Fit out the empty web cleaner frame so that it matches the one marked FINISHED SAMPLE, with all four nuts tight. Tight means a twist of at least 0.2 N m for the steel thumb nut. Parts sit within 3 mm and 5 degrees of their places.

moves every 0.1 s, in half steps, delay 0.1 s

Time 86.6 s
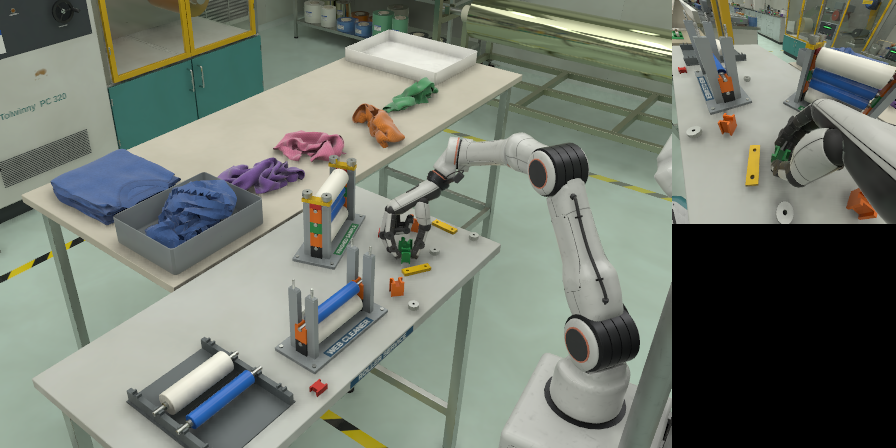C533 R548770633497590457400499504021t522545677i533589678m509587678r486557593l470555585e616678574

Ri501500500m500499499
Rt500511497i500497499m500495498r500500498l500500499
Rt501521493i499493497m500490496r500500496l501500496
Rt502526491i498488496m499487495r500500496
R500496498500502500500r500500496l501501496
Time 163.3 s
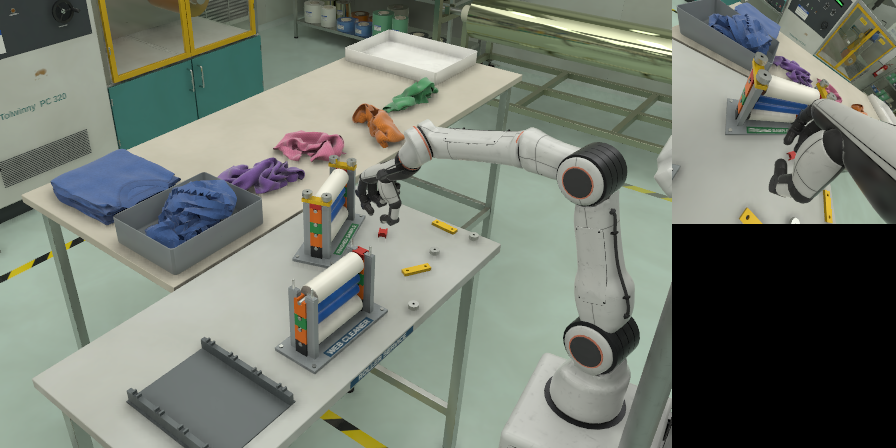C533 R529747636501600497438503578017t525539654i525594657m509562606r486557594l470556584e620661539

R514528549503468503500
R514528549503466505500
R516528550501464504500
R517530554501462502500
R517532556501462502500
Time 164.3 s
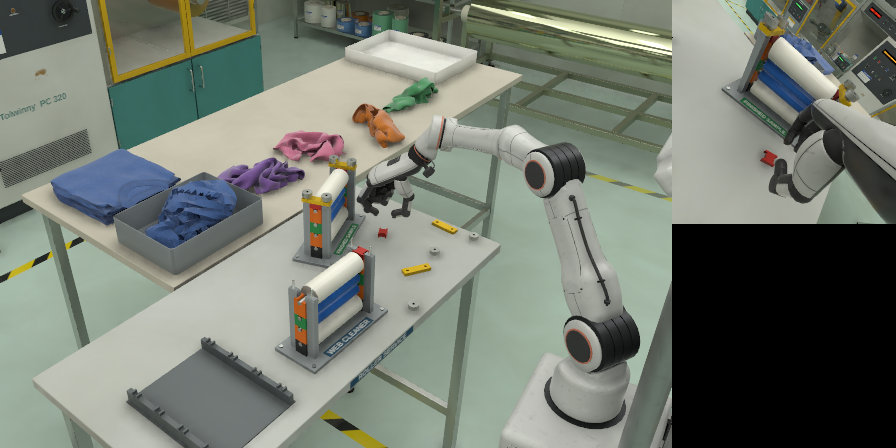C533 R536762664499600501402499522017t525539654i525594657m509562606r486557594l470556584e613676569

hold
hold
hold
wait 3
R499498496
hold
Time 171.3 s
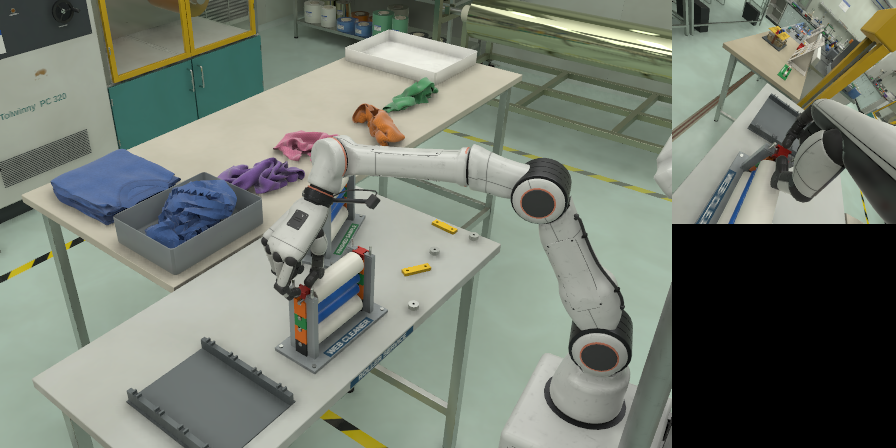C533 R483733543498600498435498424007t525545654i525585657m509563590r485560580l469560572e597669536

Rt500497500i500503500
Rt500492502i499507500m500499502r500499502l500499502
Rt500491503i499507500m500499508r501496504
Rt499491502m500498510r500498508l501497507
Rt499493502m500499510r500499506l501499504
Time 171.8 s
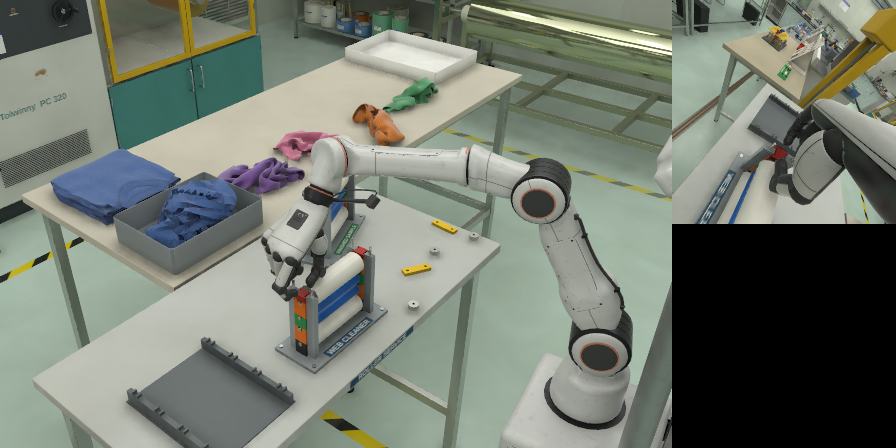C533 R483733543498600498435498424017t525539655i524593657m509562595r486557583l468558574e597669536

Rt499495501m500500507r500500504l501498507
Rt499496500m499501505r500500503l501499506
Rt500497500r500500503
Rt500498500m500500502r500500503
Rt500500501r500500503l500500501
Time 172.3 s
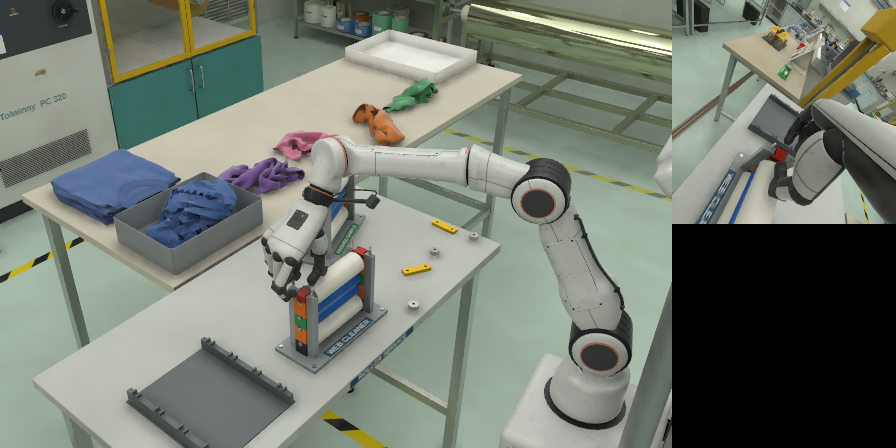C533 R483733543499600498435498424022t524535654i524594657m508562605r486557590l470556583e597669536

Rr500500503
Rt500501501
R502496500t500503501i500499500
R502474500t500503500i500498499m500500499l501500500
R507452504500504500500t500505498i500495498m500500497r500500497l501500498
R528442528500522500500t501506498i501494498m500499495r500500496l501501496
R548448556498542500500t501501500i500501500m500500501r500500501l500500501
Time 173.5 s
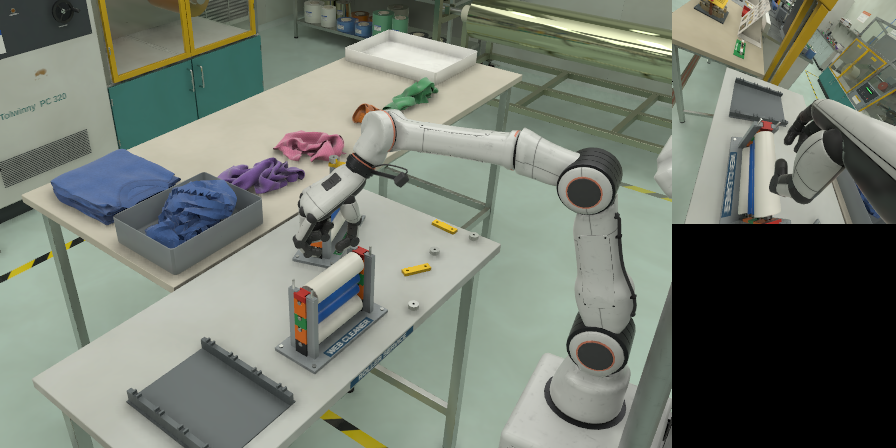C533 R499722564499600497405498468016t524540654i524593656m509561605r486557594l470556584e619660531

R576502592504568499500
R576508592505568497500
R574518591503568497500
R574530591503568497500
R572540591503566497500
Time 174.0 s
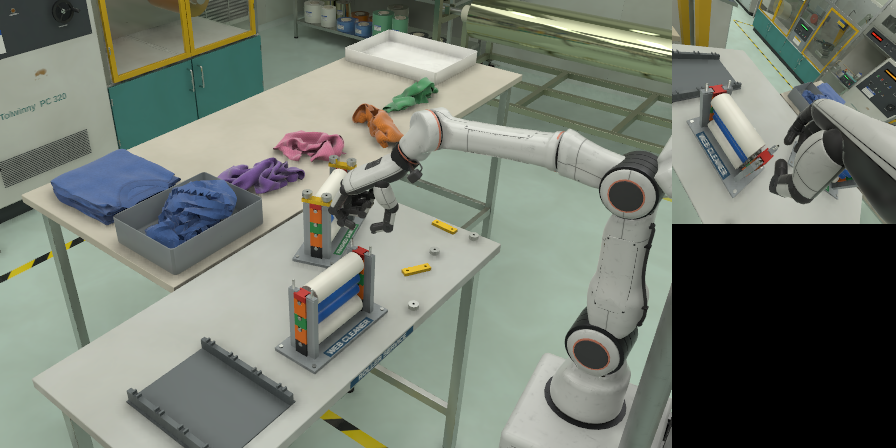C533 R519724589498600497405499531017t524539654i524593656m509561605r486557594l469556585e635658523

R570546588505564497500
R571546586505564495500
R569544586503564495500
R567544585503562497500
R569548586503562497500
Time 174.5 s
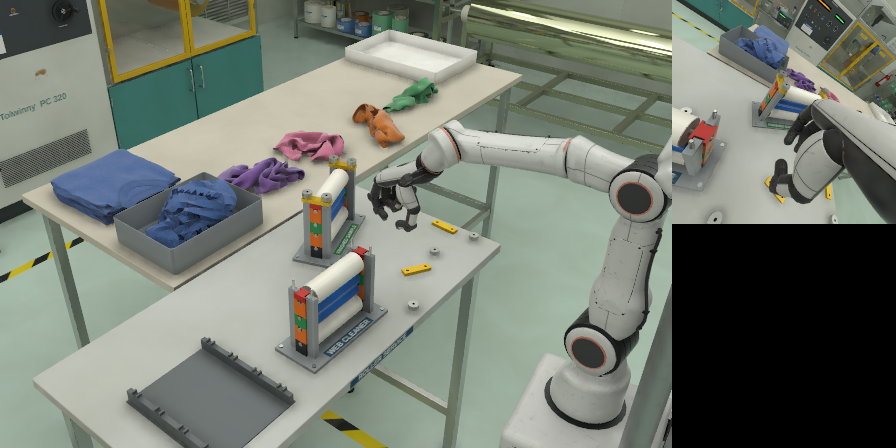C533 R537736613498600497440501580017t524540654i524593656m509561605r486557594l469556585e637658521

R570548588503566495500
R572548591503568495500
R571548593503568495500
R573550593503568495500
R573550593503568495500
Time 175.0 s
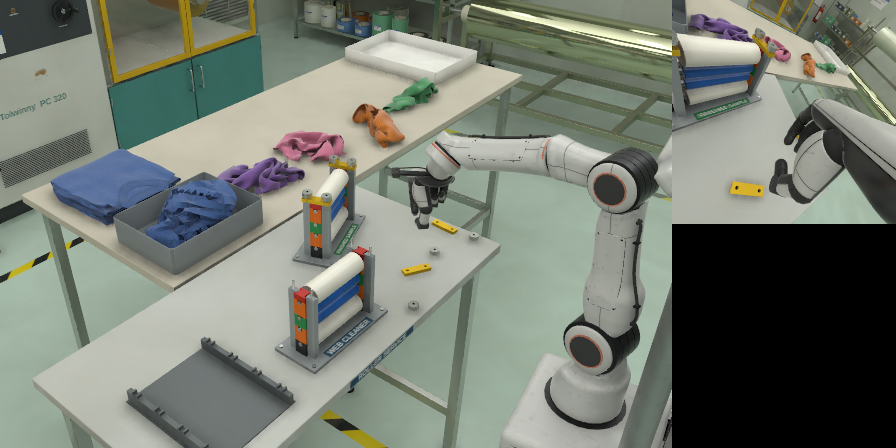C533 R556749637497600498498502600017t524540654i524593656m509561605r486557594l469556585e629659530

R574550591503568495500
R572548589503566495500
R563544578503558495500
R551536565503548495500
R536524544503534495500
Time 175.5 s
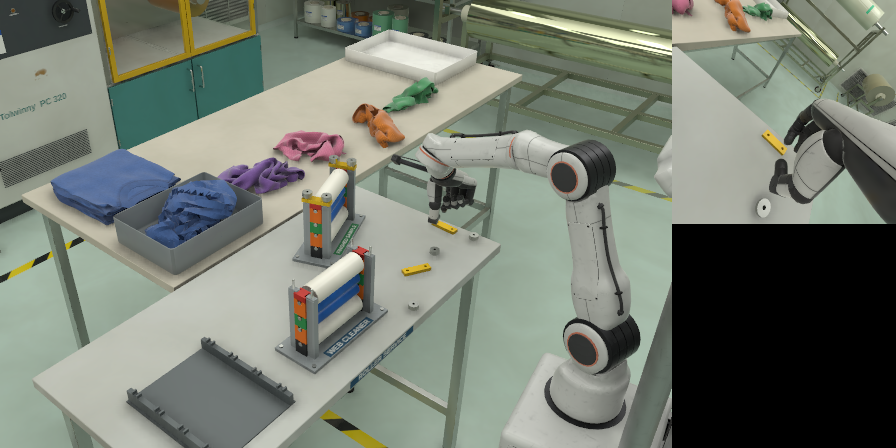C533 R575761660498600499555502583017t524540654i524593656m509561605r486557594l469556585e617665549

R522516528501522496500
R511508513
R503502503500504498500
R500498498
hold
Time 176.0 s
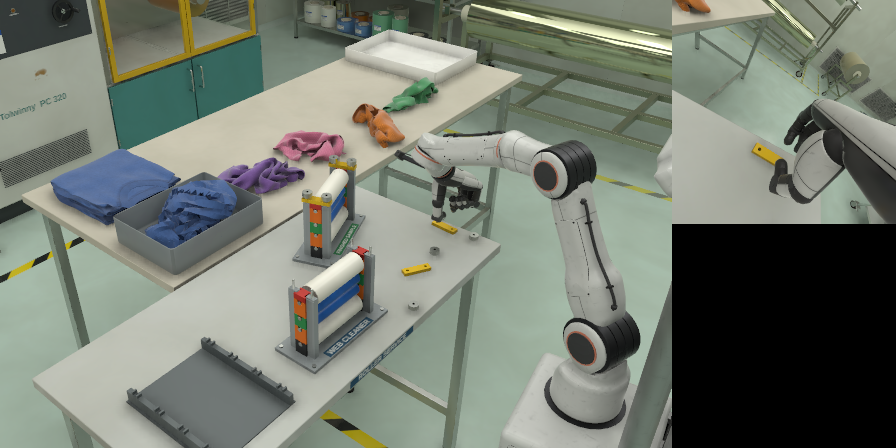C533 R581765668500600499570500571017t524540654i524593656m509561605r486557594l469556585e613669558

R500502498
R499516504
R498530508
R498542510
R498544508t500504500i500498500
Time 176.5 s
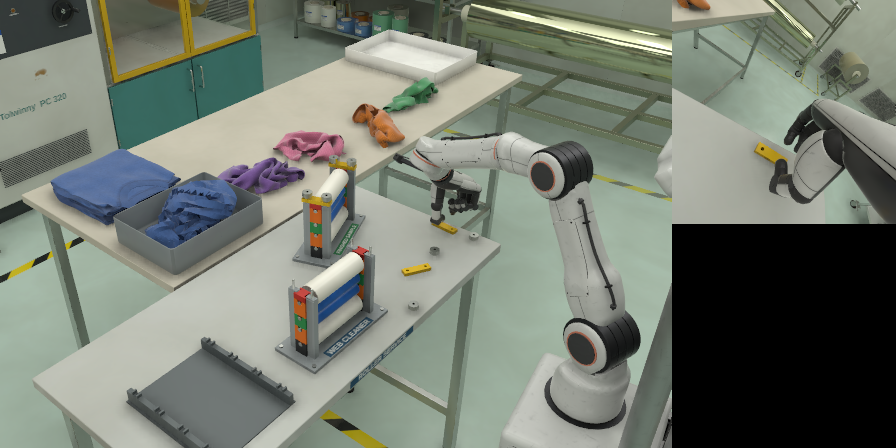C533 R580769669501600499570500571017t524540654i524593656m509561605r486557594l469556585e612671560

R500540502502500500500t500506500i500495500
R502528499
R500512498i500495500
R500502498i500495500
Rt500501500i500496500
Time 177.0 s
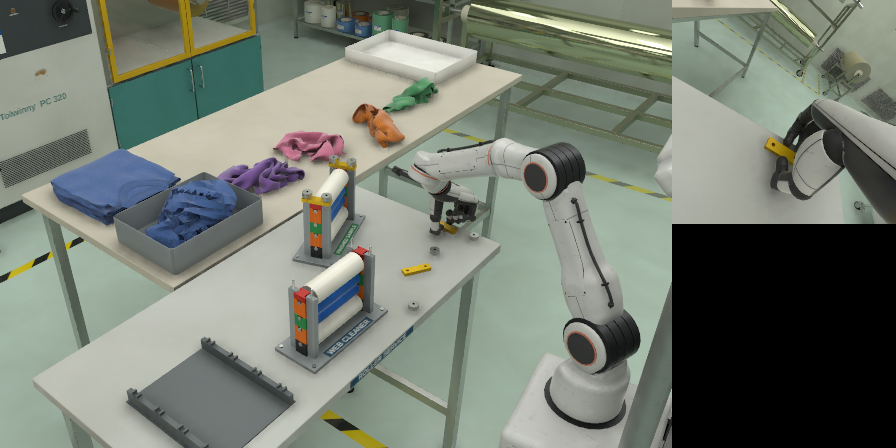C533 R580778670501600500570499571009t524545655i525589656m509561605r486557594l469556585e610673563

Rt500502500i500500501
Rt500500499i500499499l501500499
Rt501504498i501495498m500500497r500500496l501500497
Rt501507496i501491496m500499495l501501496
Rt501508497r500500496
R500496498t501509497i501492497m500500495r500500496l501501496
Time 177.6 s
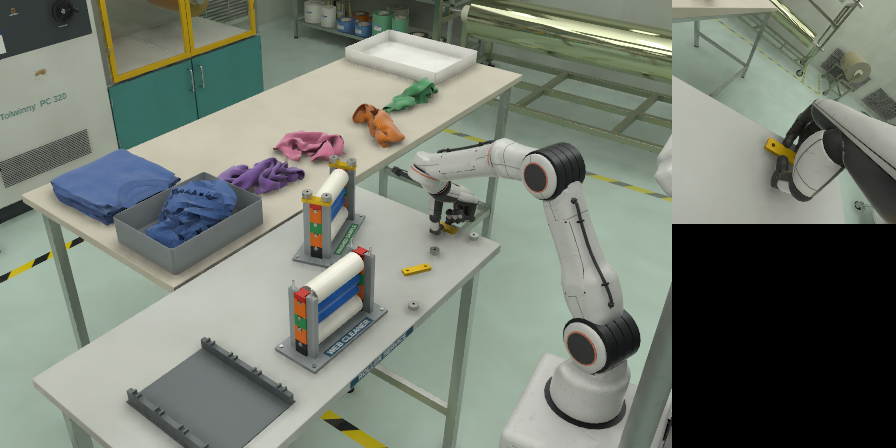C533 R580778670500600500570499571005t524546654i525585655m509561601r486557590l470556581e610673563

R498478493m500500495r500500496
R490456483r500501496l500501497
R470440457500498500500t501509497i502491497m500500496r500501496l500501497
R452440430m500500496r500501496l500501497
R440438412500498498500
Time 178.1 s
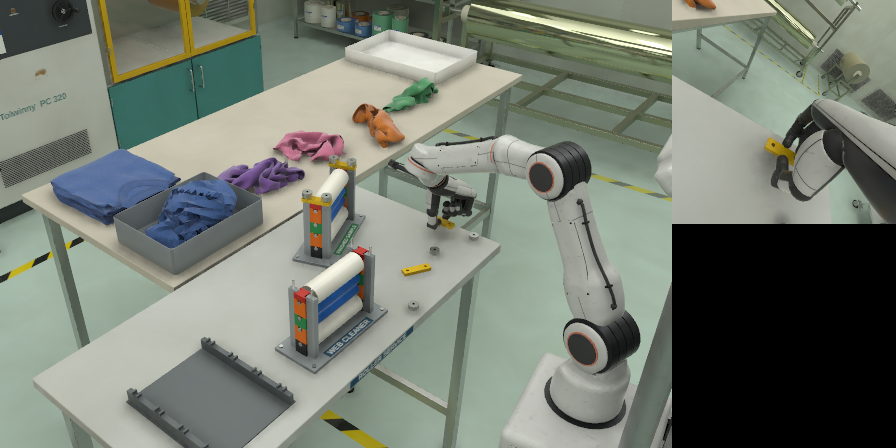C533 R575769664500600500569500572005t524547654i526585656m509561594r486558584l470558576e611670558

R435440407m500501497r499501497l500501497
R435442407498498500500
R435442407498498500500
R435442407498496500500m500502498r500502498l500500499
R433442406
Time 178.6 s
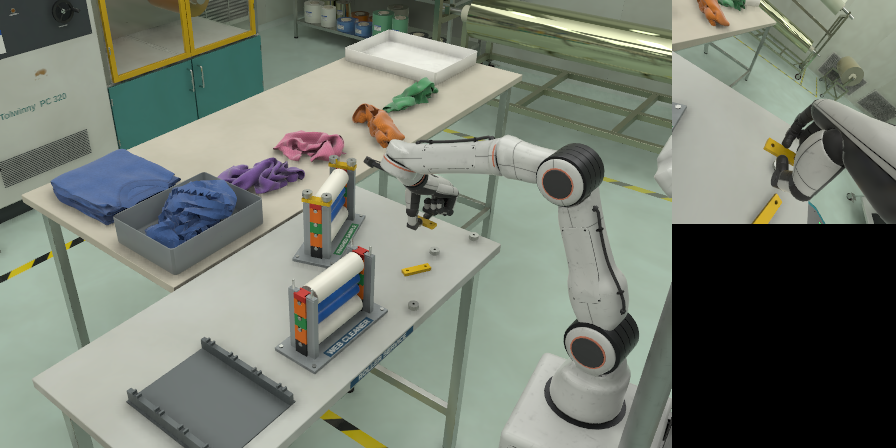C533 R558754639501600502568498573005t524547654i526584657m509562591r486559581l469559573e612665544

R433442406
R435442409498498500500
R435442409
R435442407496498501500
R435442407496496501500
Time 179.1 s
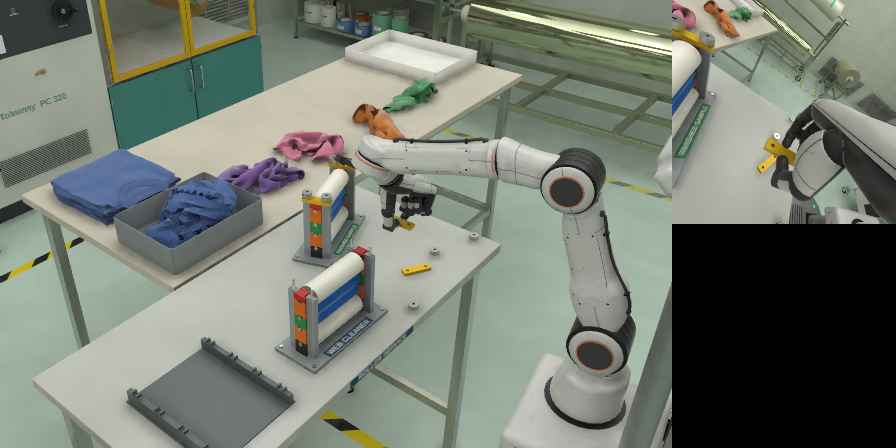C533 R540738614501600503567497574006t524547654i526584657m509564589r486560579l469559572e611663536

R435444407
R435450407498498500500
R435460409498498500500
R440478419
R453496432
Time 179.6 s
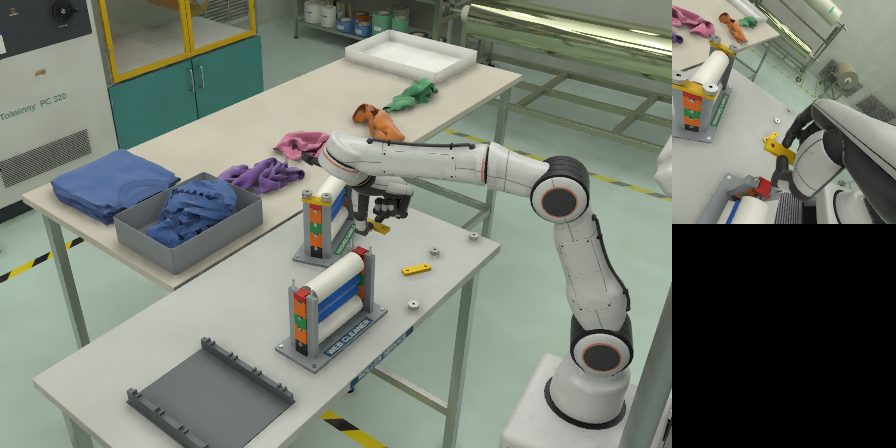C533 R523725589502600502565497576006t524547654i526584657m509564589r486560579l469559572e604665531

R470512457
R485518478498498501500
R496514493
hold
hold
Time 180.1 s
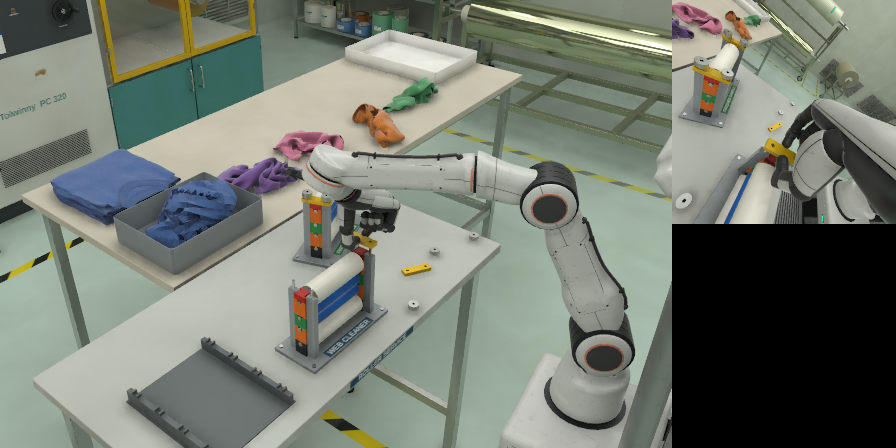C533 R516728581502600502565498576006t524547654i526584657m509564589r486560579l469559572e599667529

hold
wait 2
R504498501
R503498503
hold
hold
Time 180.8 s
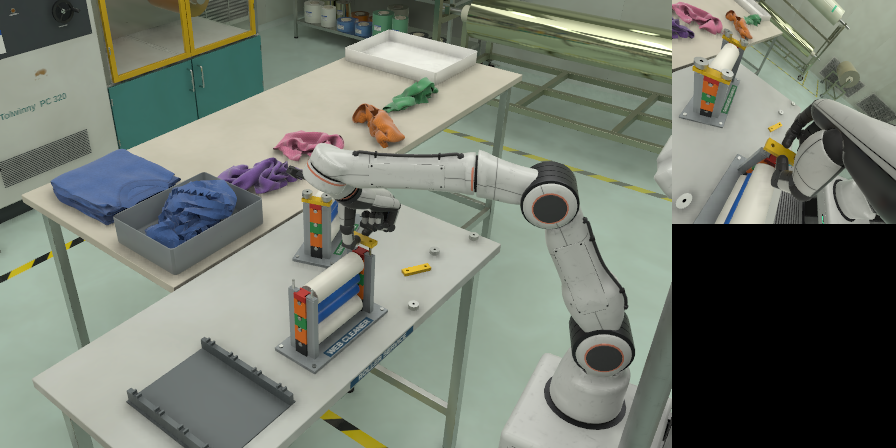C533 R517728581501600501564498576006t524547654i526584657m509564589r486560579l469559572e599667529

hold
R502500499500502500500
R503502497500504498500
R502508499
R502512499
R504516501
R504518501
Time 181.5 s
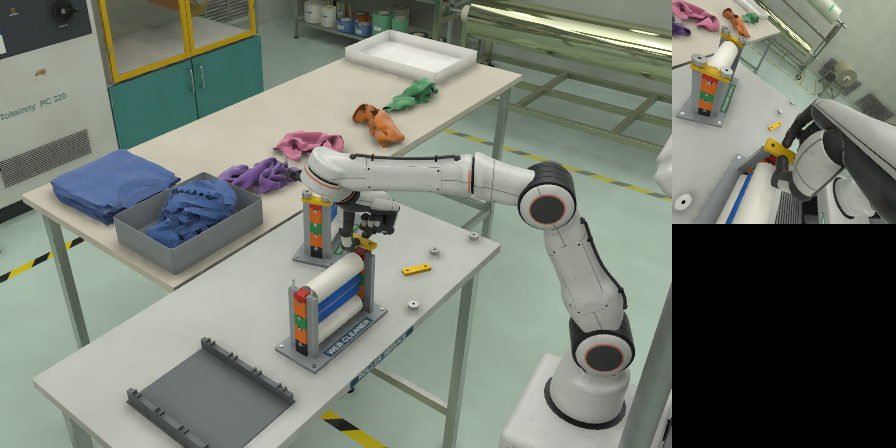C533 R517730581502600501566497575006t524547654i526584657m509564589r486560579l469559572e598668529

R502514500
R502510499
hold
hold
hold
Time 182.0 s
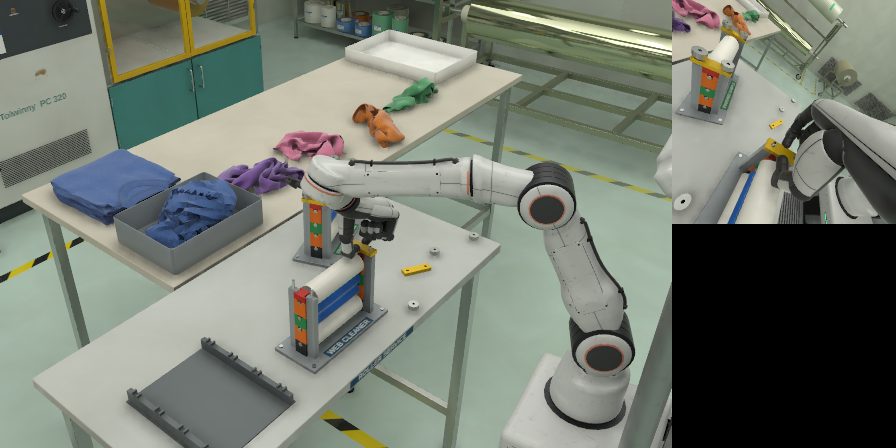C533 R517733581503600501566497575006t524547654i526584657m509564589r486560579l469559572e598668530

hold
Rt501504499i500495498
Rt500499500i500499500
Ri500501500
Rt500499500i500502500
R502500500t500498499i500502499
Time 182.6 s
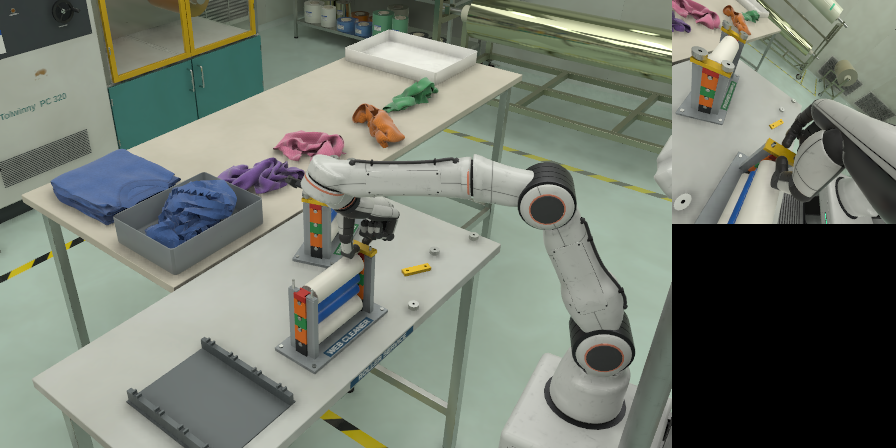C533 R517733581502600501566497575008t524545655i526586657m509564589r486560579l469559572e598667530

Rt500497500i500503500
Rt500494500i499507500m500499506r500500504l501498503
Ri499506500m500499508r500498505l501496505
Rm500499508r500496506l500499506
Rm499500508r500498507l500499504
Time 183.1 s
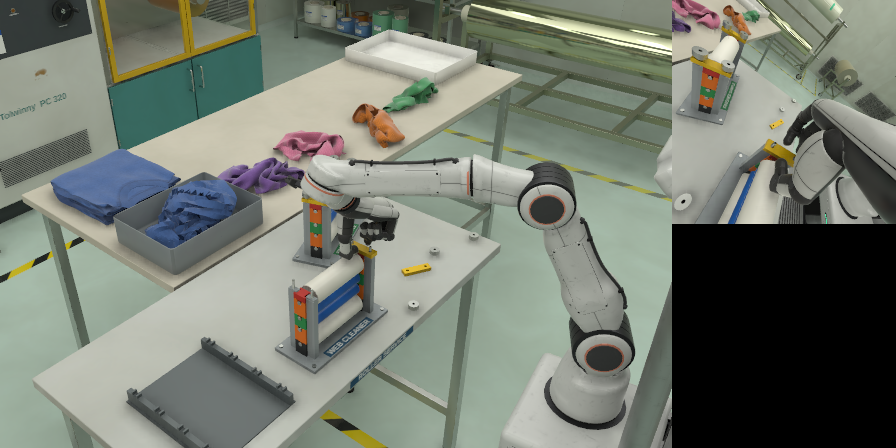C533 R516733581502600501566497575016t524540654i525593657m509563596r486559584l469556576e598668530

Rm499499508
Rr500500506l501500502
Rm500500503r500500503l501500502
Rr500500503l501500502
Rm500500501r500500502l500500502
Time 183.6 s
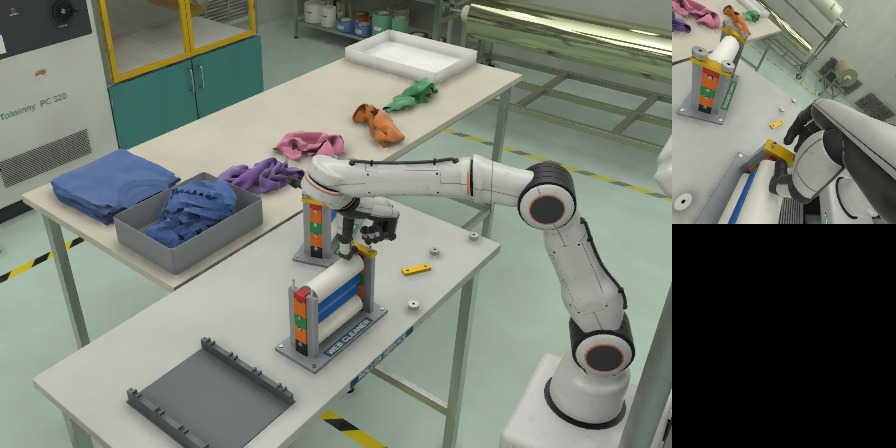C533 R516733581502600501566497575017t524539654i525594657m509562605r486557593l470556581e598668530

Rt500500501l500500503
hold
R504484501
R504462501l501499501
R517448513500490502500
R539454535500472502500
R560474555500458500500
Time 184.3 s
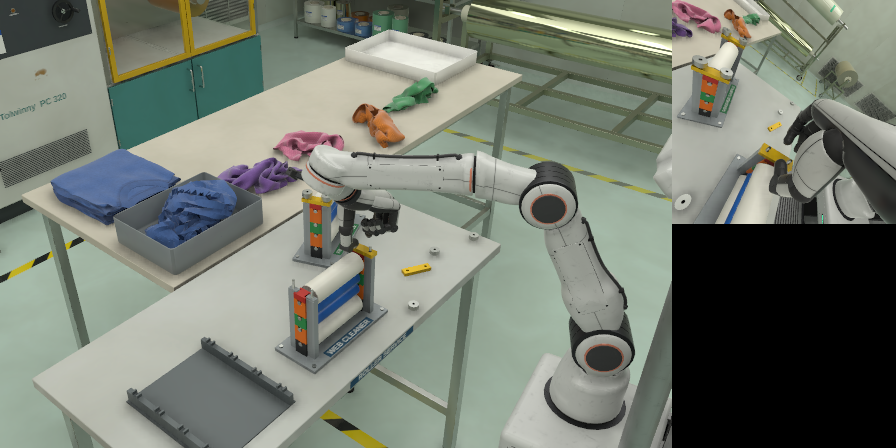C533 R517727582502600501564498577017t524539655i525594657m508561605r486557594l470555584e600667529

R570502565500450500500
R572534566500448502500
R569560561500450502500
R567578559501452502500
R564586556501454502500
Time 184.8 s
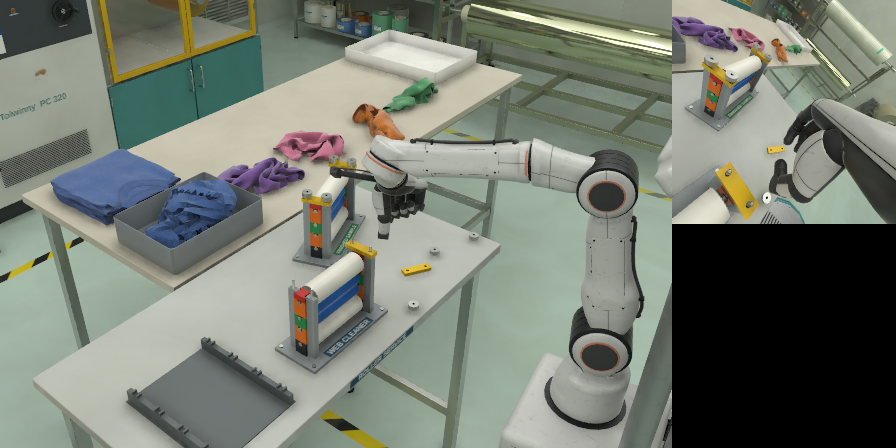C533 R534731598502600500524500597017t524539655i525594657m508561605r486557594l470555585e625659526

R566592556501454502500
R566594558501454502500
R561586553501458502500
R556576547501464502500
R544560538503472503500
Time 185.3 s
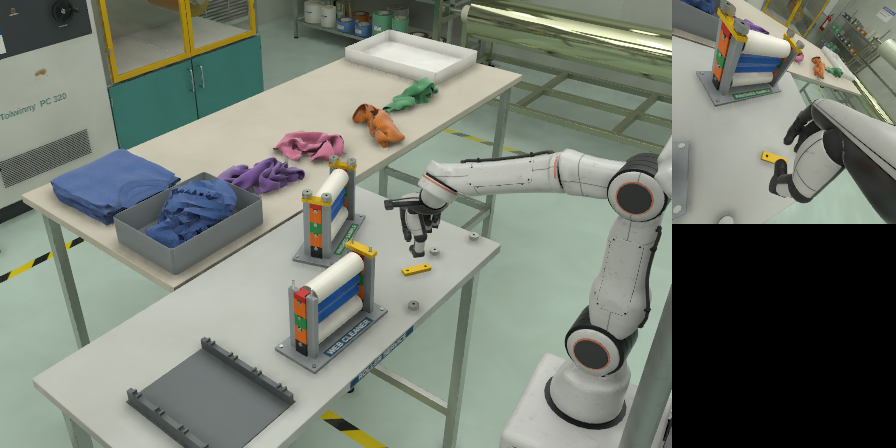C533 R550755613501600499481501598017t524539655i525594657m508561605r486557594l470555585e637658521

R530540526503480503500
R517522513503490503500
R509508506
R504502501502500500500
hold
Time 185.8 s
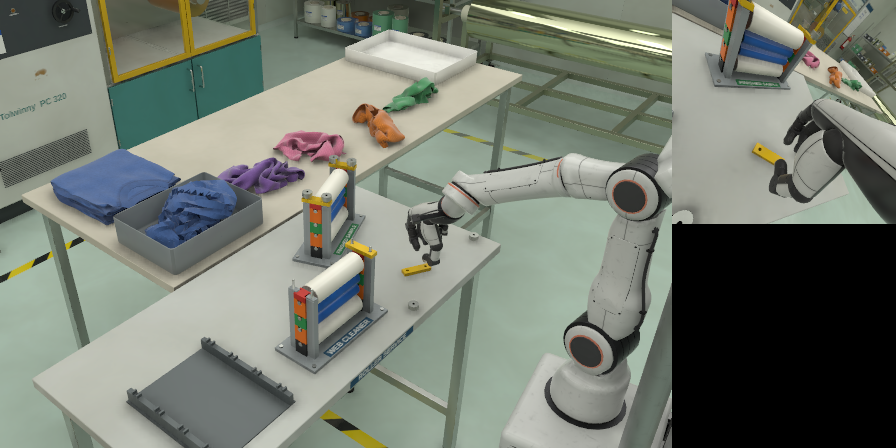C533 R557765620499600500465499594017t524539655i525594657m508561605r486557594l470555585e637658521

hold
R500498500
hold
R498500500
R499500498
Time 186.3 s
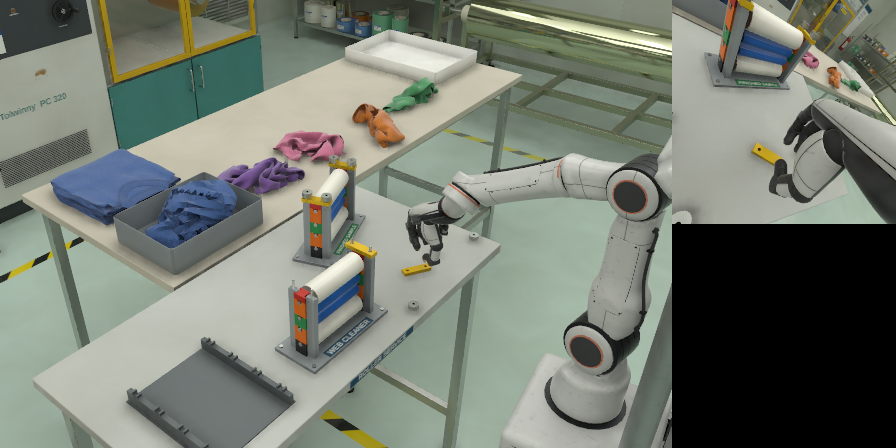C533 R557765620500600501465499594017t524539655i525594657m508561605r486557594l470555585e637658521

hold
hold
hold
R495516503
R491534504498500500500
R489548503
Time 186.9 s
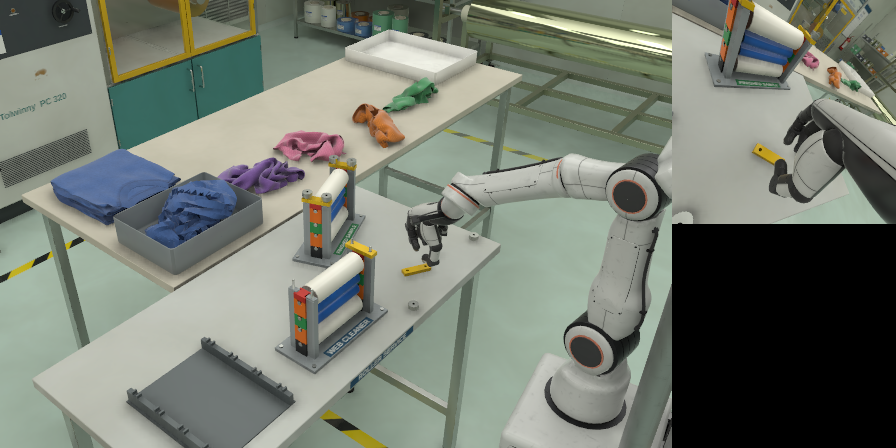C533 R556766620500600501465499594017t524539655i525594657m508561605r486557594l470555585e636658522

R491546502t500503500i500497500
R496540499t500505499i500495500
R500530498i500495500
R502516499t500503500i500495500
Rt500502500i501494500
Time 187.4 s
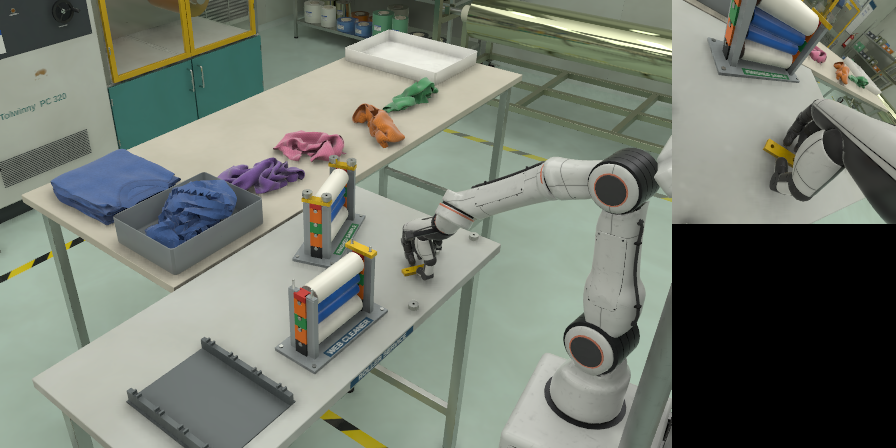C533 R554778620500600500465500594011t524543655i525590657m509561605r486557594l470555585e630659528

Rt500502500
Rt500503500i500495500
Rt500500499i500499499
Rt501504498i501496498m500501497r500501497l500501497
Rt501507496i501492496m500500495r500500496l501500496
Rt501508496r500500496l501501496
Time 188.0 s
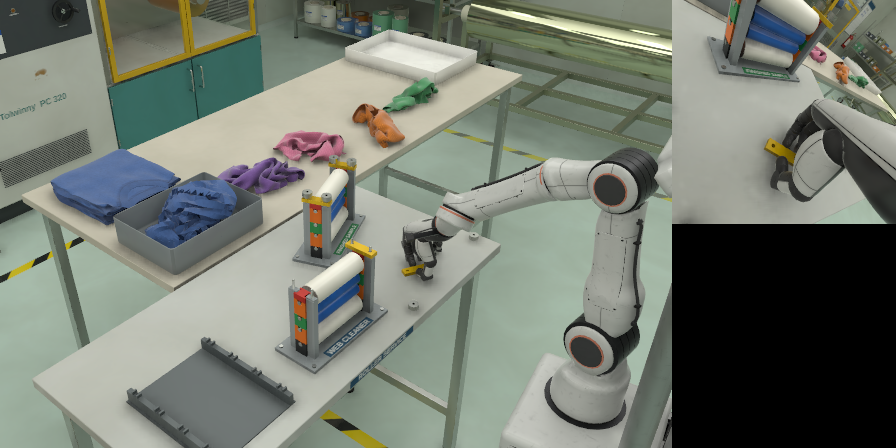C533 R554778620500600500465500594007t524545654i526585656m509562604r486557593l470555584e630659528

R500496500t501509497i501491497m500500495r500500496l501501496
R497476497500498498500m500500496r499500496
R492450492500492500500m500500496r499500496l500501497
R479428476500480500500m500500496r500501496l500501497
R466418462500470500500i502491496m500500496r500501496l500501497
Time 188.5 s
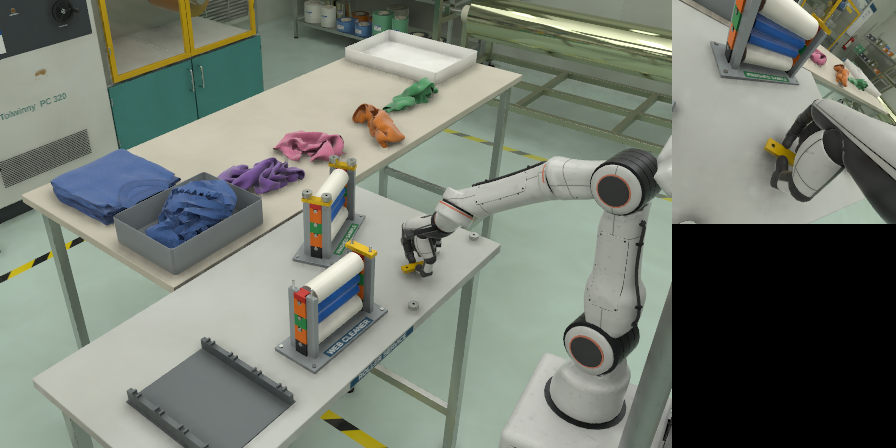C533 R554773620500600500463500593005t525546654i525584656m509562597r486557586l470557578e632658526

R456410454500464500500m500500496r500501496l500501497
R451410448498460501500m500501496l500501497
R447402443496456501500r500501497
R445400440496454501500
R443396440498452501500m500501499r499502499l500501499
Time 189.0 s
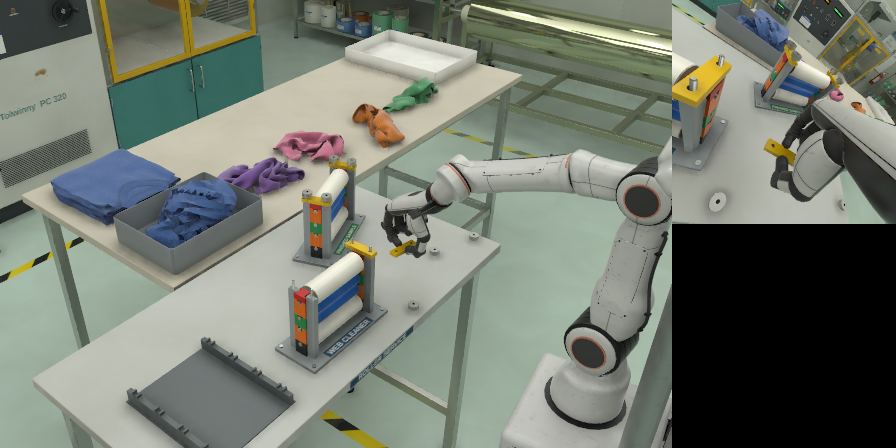C533 R542750607501600501435500576006t525546654i526583656m509563590r486558581l469559573e641658518

R443398440497452503500
R440402437495450503500r499502499
R435414432496446501500
R427444423496440501500
R422476416495434503500
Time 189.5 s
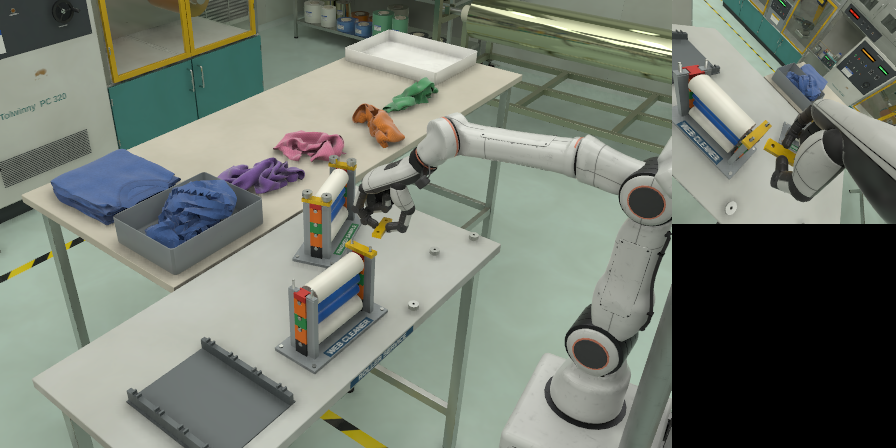C533 R526724590500600501408500538006t525546654i526583656m509564589r485560580l469560572e640658519

R421498414495432503500
R419504413495432503500
R419506413495432503500
R419506413495432503500
R421506414496434501500
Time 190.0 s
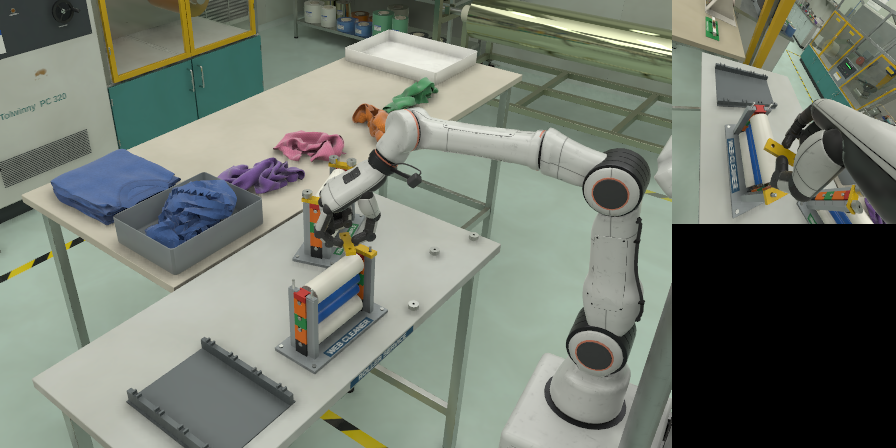C533 R505722567500600501403500477006t525546654i526583656m509564589r485560579l469560572e625659528

R422506416496434501500
R432508427495442503500
R447512441495454503500
R467516460496470501500
R483520479498484501500
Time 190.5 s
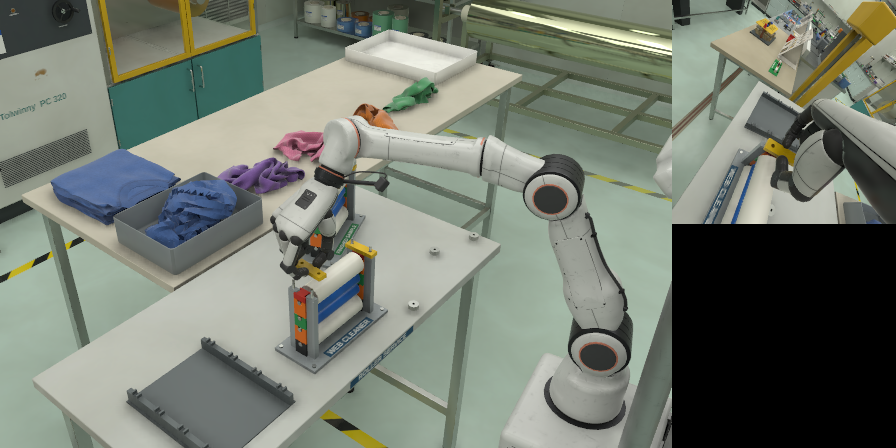C533 R486724546500600500430500429006t525546654i526583656m509564589r485560579l469560572e601667536

R494514492
hold
R502498500498500501500
hold
hold
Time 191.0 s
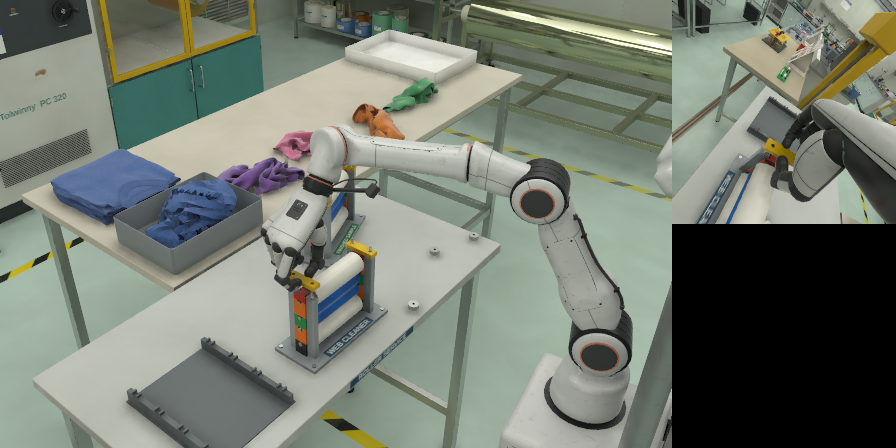C533 R483727543499600499435499424006t525546654i526583656m509564589r485560579l469560572e597669536

hold
hold
R506498501
hold
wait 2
R502498500500500502500
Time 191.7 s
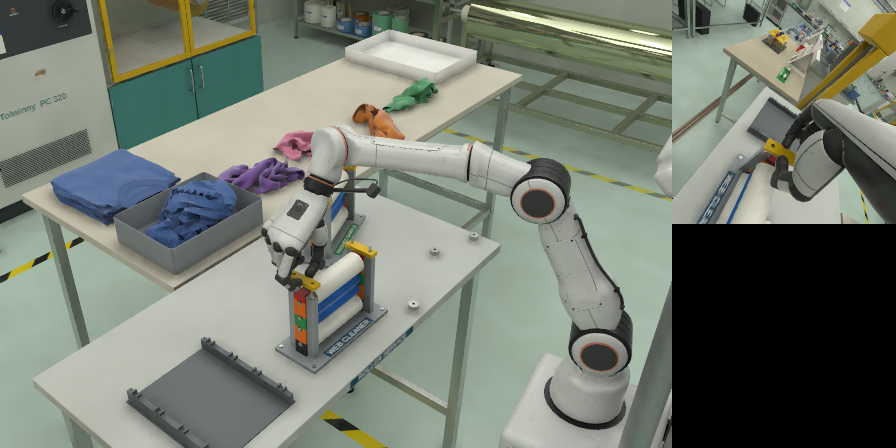C533 R483727543499600498435498424006t525546654i526583656m509564589r485560579l469560572e597669536

R500502500497500503500
R500508500497500503500
R502512500
R504516501
R504516501
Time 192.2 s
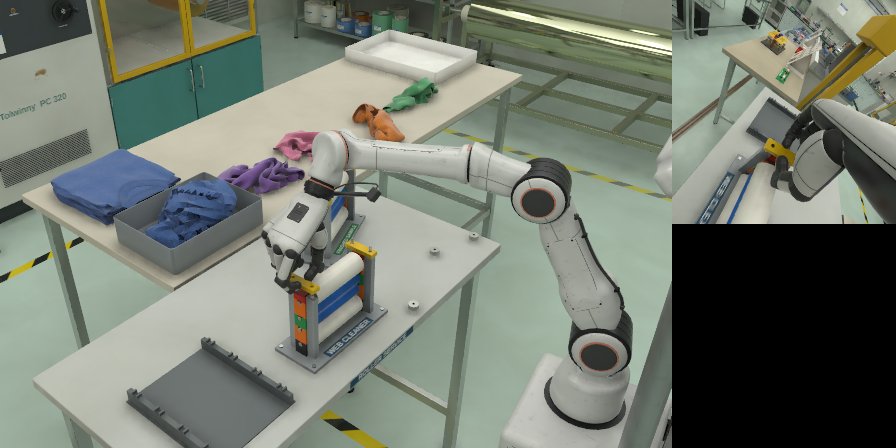C533 R483730543498600497435496424006t525546654i526583656m509564589r485560579l469560572e597669536

R502514500
R502510499
hold
hold
hold
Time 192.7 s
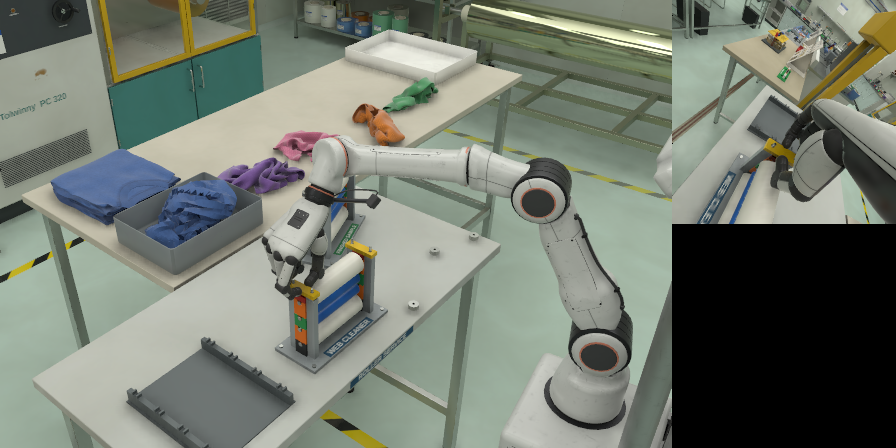C533 R483733543498600497435496424006t525546654i526583656m509564589r485560579l469560572e598669536

hold
Rt501507498i501493497
Rt500502499i500498499
Rt500499500i500501500
Rt500499500
Rt500498500i500502500
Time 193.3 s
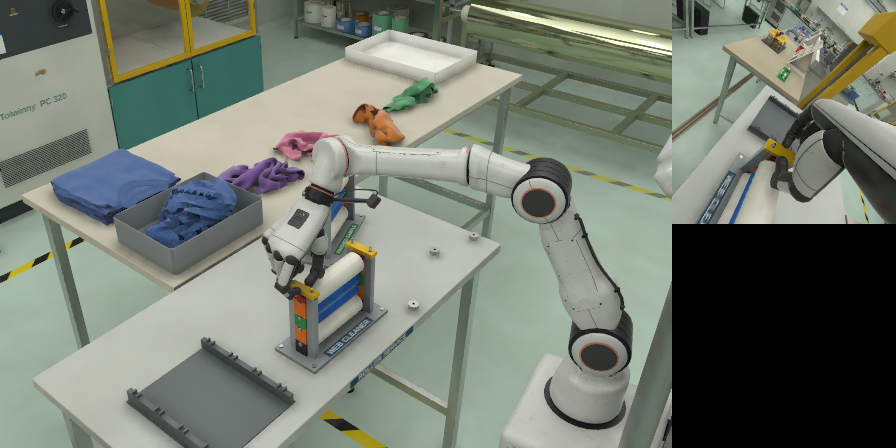C533 R483733543498600497435496424008t525544655i526585657m509564589r485560579l469560572e598669536

Rt500498500i500502500
Rt500494500i499508500m500499505r500498503l500499502
Rt500496500m500499508r500497509l501497507
Rm500500508r500500507l501498505
Ri499502500m500500509r500499504l501498507
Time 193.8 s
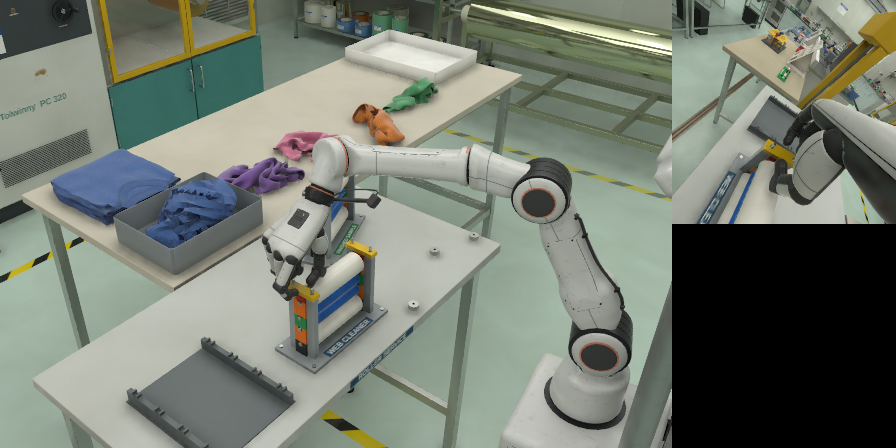C533 R483733543498600497435496424016t525540655i525592657m509562596r486558585l469557577e598669536

Rm500499508r500500503l500500504
Rl500500502
Rr500501504l501500502
Rm500500501r500500503
Rr500500503l501500502
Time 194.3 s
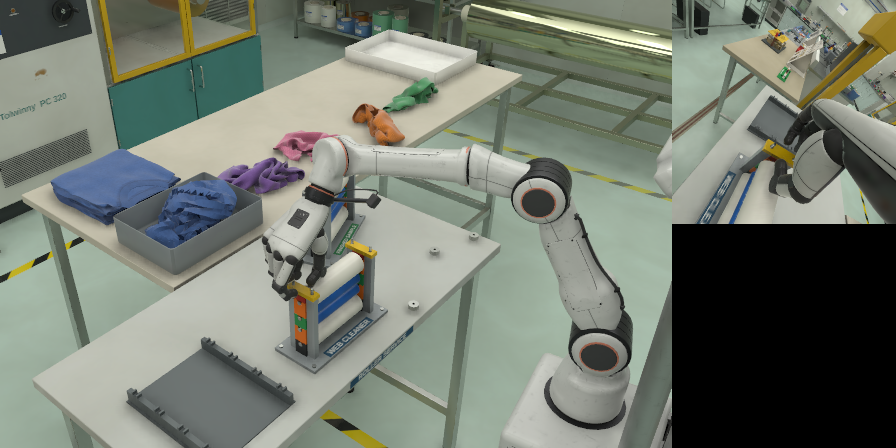C533 R483733543498600497435496424017t524539655i524594657m509561604r486558591l469557582e598669536

Rr500499502l500499502
Rr500499502
R504494501t499498500i499503500l501499501
R504474501
R508450508500502500500i500502500
R532446535500504500500t500499500
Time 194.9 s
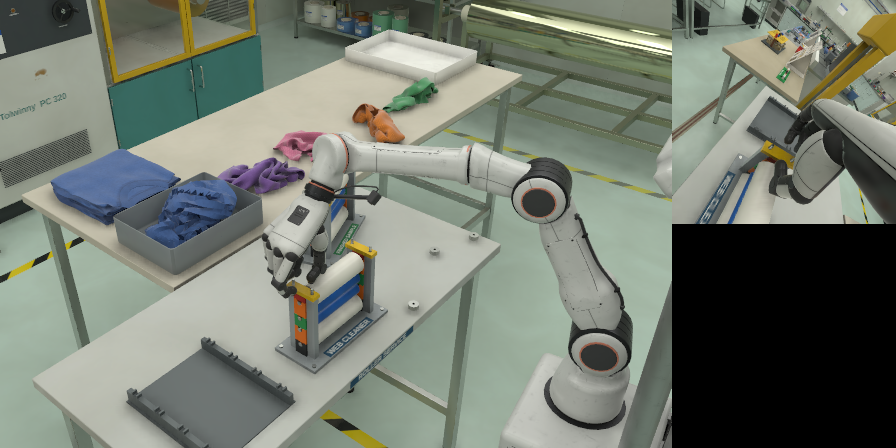C533 R483729543497600497435496424020t524538655i524596657m509561605r486557594l470555585e598668536

R560458565500508500500
R578478588500510500500
R588494599500512498500
R591504604500512498500
R591504602500512498500
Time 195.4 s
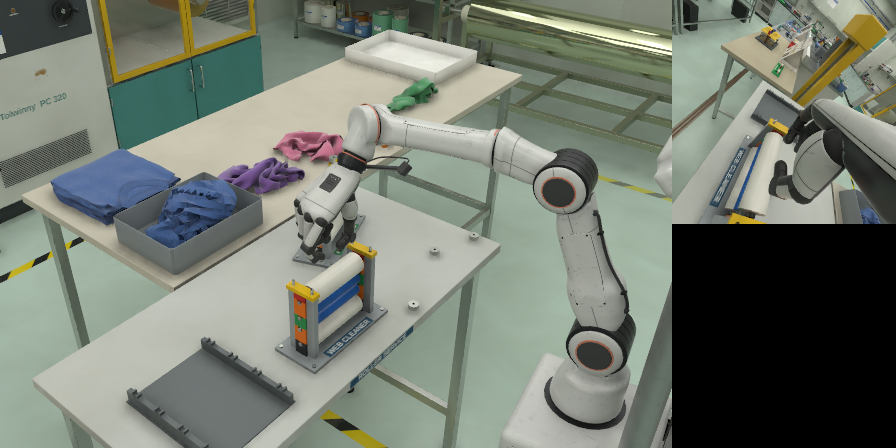C533 R500722564496600497429496430021t524537655i524596657m509562605r486557594l470555585e608664538

R593506603501512496500
R590510600501510496500
R590520602503510497500
R588534599503510497500
R585550594501510496500
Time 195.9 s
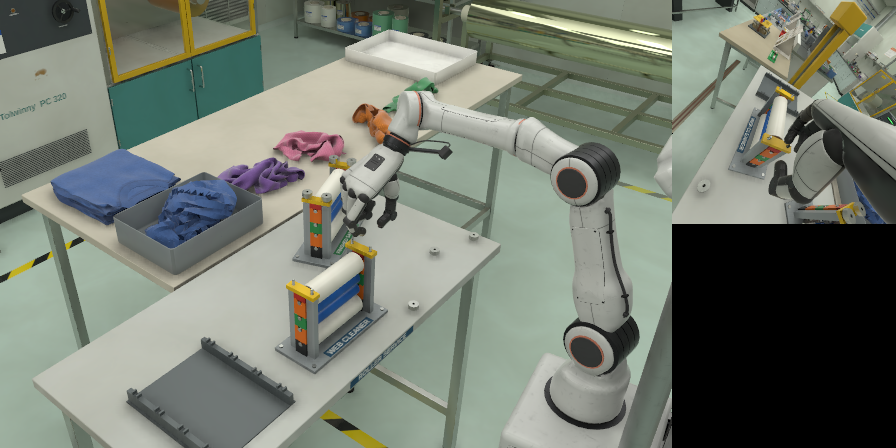C533 R523726591495600499422496438021t524537655i524596657m509562605r486557594l470555585e618662541

R580564589501510496500
R578570588501510496500
R577570586501510496500
R579570586503510497500
R579572586503510497500
